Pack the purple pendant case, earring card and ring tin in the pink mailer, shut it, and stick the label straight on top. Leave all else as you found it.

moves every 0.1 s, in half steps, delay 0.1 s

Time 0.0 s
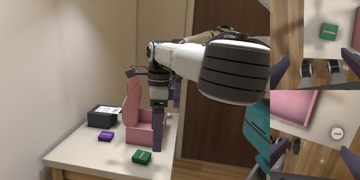C516 R550584489500600500507500600128e615504525 L518583396500600500507500600128e535515323

hold
L520496518509492493500
L551492544524482481500
L585474571538468465500
L609446594550452448500
L614418602553442436500
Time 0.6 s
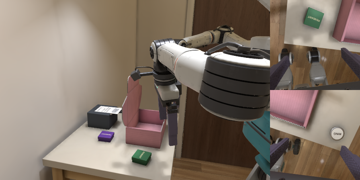C516 R550584489500600500507500600128e615504525 L532578408517596523486479597128e534519320

L601396595548438430500
L578378584540438425500e508536465
L555368574535440421500e508524467
L527362561531440420500
L503362548529442416500
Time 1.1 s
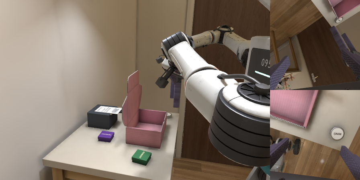C516 R550584489500600500507500600128e615504525 L554547432540555574420481557128e536529311

L480364537526444414500
L461372525524446413500
L441384513522448413500
L424398501520450413500
L412414488520450411500
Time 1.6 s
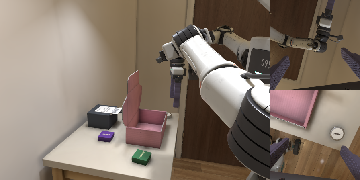C516 R550584489500600500507500600128e616504525 L544513439518509598413547512128e539527302

L403430475520452409500
L395446462520452411500
L390464450520450411500
L390486440520450411500
L395506429520450411500
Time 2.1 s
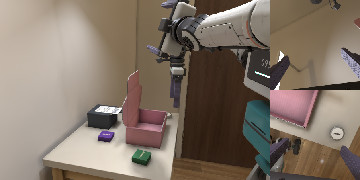C516 R550584489500600500507500600128e616504525 L516497429471494596478598500128e549498292

L402524419522448413500
L415540411522448413500
L433554405520448413500
L450566399518446415500
L473570404517448424500
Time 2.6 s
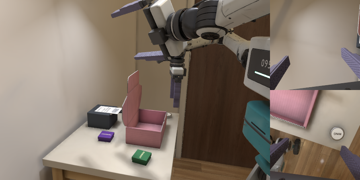C516 R550584489500600500507500600128e616504525 L493507405432518571552580529128e564479289

L492564414515452434500
L503560421511456440500e557446526
L513558420510458445500e539472506
L527560418510456445500e513508474
L543562415507454441500e493538455
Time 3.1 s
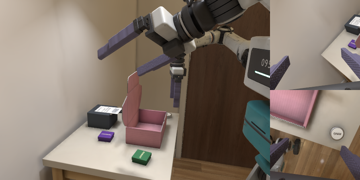C516 R550584490500600500507500600128e615504525 L492524380428553544566536566128e580466291

L567564402506446433500e483556444
L596562390504438425500e481564442
L623550381497434424500e488560451
L635530382492436426500e504538465
L620510404489448441500e507524477
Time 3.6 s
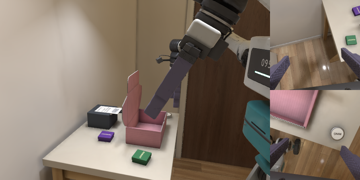C516 R550584489500600500507500600128e616504525 L517539351461591513530499596128e578480276

L589498433489464459500e505514487
L548498464493480477500
L515498488497494490500
hold
hold
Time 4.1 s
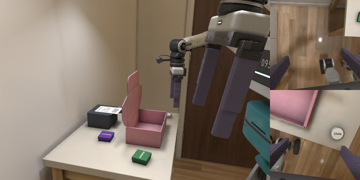C516 R550584489500600500507500600128e616504525 L533539338484599501507500600128e580484272

hold
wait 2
R499500494498502500500
R496498484492506501500
R495496474486512504500e506504501
R492494463482518504500e510502503
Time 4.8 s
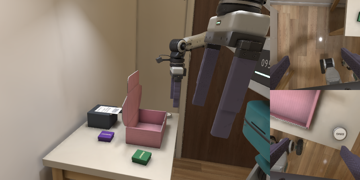C516 R550584487499600496510504599128e615504525 L533539338485599501507500600128e580483272

R488490451476524505500e510506503
R485484439468528506500e512512503
R480476430462532504500e512510503
R475466422458538503500e515512504
R470454417452544501500e517518504
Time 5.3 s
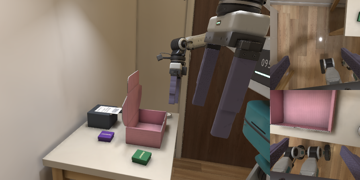C516 R546579471490595469535532588128e618506525 L533539338485599501507500600128e580483272

R466438411443548498500e517522504
R460422412437550495500e517522504
R452406417432552490500e511524505
R447390424426554484500
R444376436419554477500 L500500500
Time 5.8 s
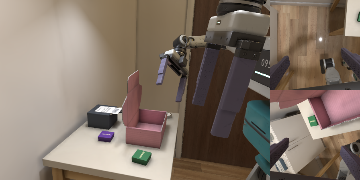C516 R535558447470566431569565532128e622511526 L533539338484599501507500600128e580483272

R442364452414552472500
R438358471407550464500e500532504
R436356489403546459500e499538506
R435358509398542453500e493534505
R435370530395536446500e488528503
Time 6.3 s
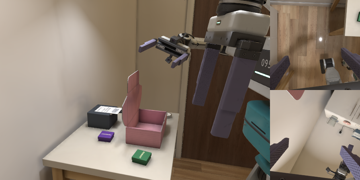C516 R518520439444512418582525448128e623518527 L533539338485599501507500600128e580483272

R437388544393530442500e484526502
R436412554390526436500e480526500
R436438556390520432500e474524501 Le500500500
R440466553391516430500e470522499
R439488547384514421500e462518500
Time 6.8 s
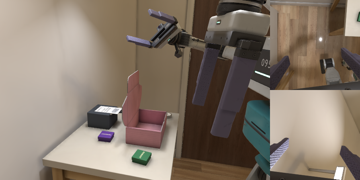C516 R502495452421479442551426456128e619525528 L533539338484599501507500600128e580483272

R447522530394508420500e464508498 Le500500500
R459542515403508423500e462502500
R474562501410510420500e466498498
R486576498420514419500e467490496 Le500498500
R495576507433520423500e469486495 Le502502500
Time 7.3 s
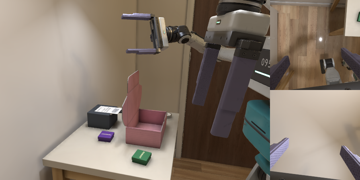C516 R490506457407504463478413545128e610527527 L533539338484599501507500600128e580483272

R504570514448526429500e469486493
R518568514460528434500e469480493 Le500498500
R533566510466528435500e475474493
R547562507473528439500e475476493
R557554506479528440500e477476495
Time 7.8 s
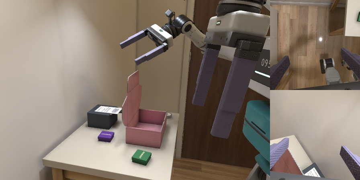C516 R495525460417549474455467583128e602522525 L533539338485599501507500600128e580483272

R565546507483526444500e477472491
R571538508488526449500e483474492
R574530510495526452500e483472492
R574522512499524456500e485472492
R572514514501522460500e489474493
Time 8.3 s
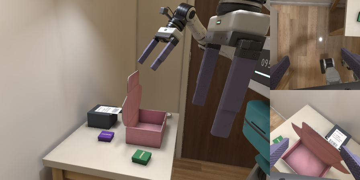C516 R514536462444582484470498595128e597514523 L533539338484599501507500600128e580483272

R567506519504520465500e491476493
R559500519505518471500e491480493
R552498518507516475500e493482495
R544494517508512481500e495482494
R538492516506510483500e498486496
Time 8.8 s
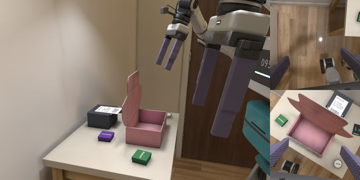C516 R531537467468595496487500599128e595508522 L533539338484599501507500600128e580483272

R530494515505508487500e500488496
R521496512505506491500
R513496507503504494500
R506498501
R502500500
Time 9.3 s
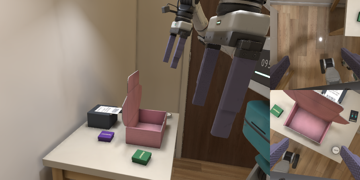C516 R538535470476597501493497600128e595505521 L533539338485599501507500600128e580483272

hold
hold
hold
B504500491
B513500475
R498502502 B522499458
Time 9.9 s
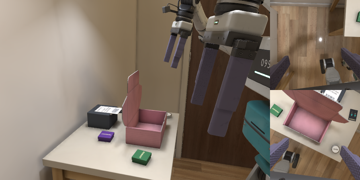C516 R539535471476597502495497600128e595505521 L531539340484599502509500600128e578483273

B528499445
L498500504 B530498440
R502500502 L500500502 B529498442
B525499450
B518500464
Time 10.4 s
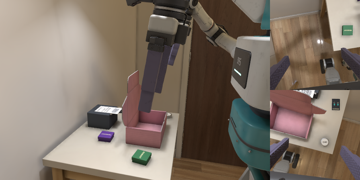C516 R542535491477597507516497599128e608506527 L508539365485599504530500596128e542483288

R500498496 B509500482
L504498496
hold
hold
hold
